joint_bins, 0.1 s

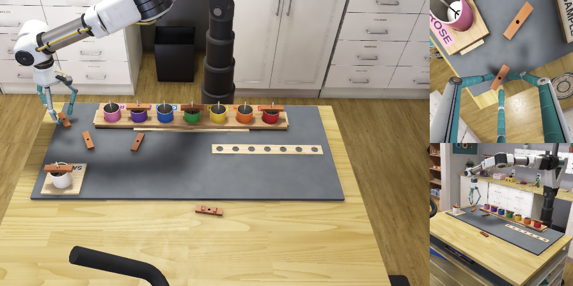R joints 77 97 130 69 -102 -65 -32, -379 -649 908, 0 0 -100, -65 -76 0, 41, tips 0 -27 200, 23 13 200, -23 13 200. Torso joints 458. Base. Camera 334 -1473 1818, -15 67 -72, 97 26 3

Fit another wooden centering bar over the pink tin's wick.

131 129 129 127 126 131 129 55 128 130 128 127 127 128 129 127 128 128 128 128 128
